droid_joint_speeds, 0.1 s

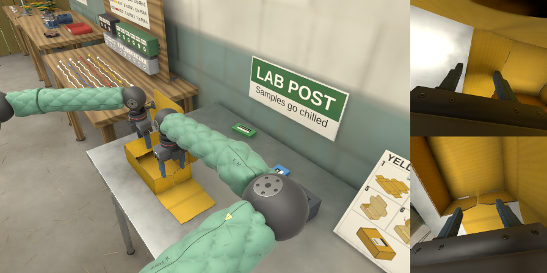R joints 107 21 -106 98 104 -78 -3, 752 64 86, 0 0 -100, 97 -23 0, 68. L joints 94 52 -92 101 91 -88 37, 805 285 77, 5 -1 -100, -23 -97 0, 62. Torso joints 483. Base. Camera 244 -524 787, 62 53 -59, 64 -77 -1

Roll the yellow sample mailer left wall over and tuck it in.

[-0.01, -0.01, 0.00, -0.02, 0.00, 0.00, -0.01, 0.38, -0.19, 0.20, 0.02, 0.28, -0.58, 0.63, 0.15, 0.61, 0.000, 0.000, 0.000, 0.00]
